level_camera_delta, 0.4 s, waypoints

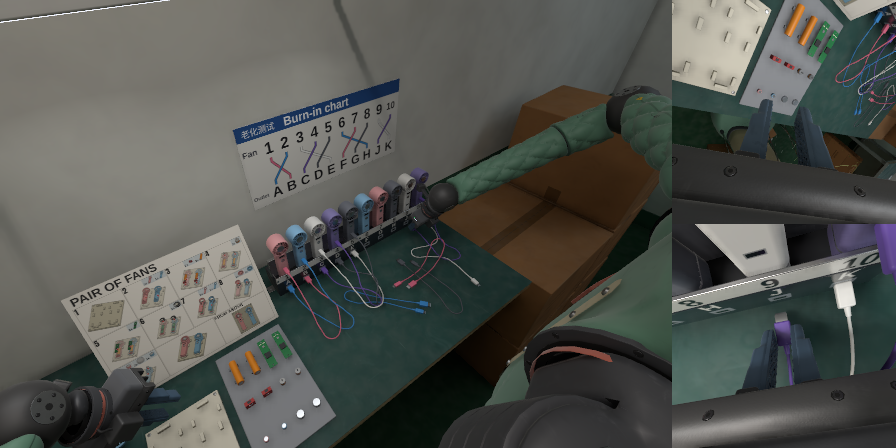R 240 801 888, -26 88 38, 83 0 56, 15. L -325 588 218, 31 87 39, 54 -50 68, 24. Base. Camera 842, -4 66 75, 100 5 0

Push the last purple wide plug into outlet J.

R498502503500500500485 L501499499500500500500 B500500500
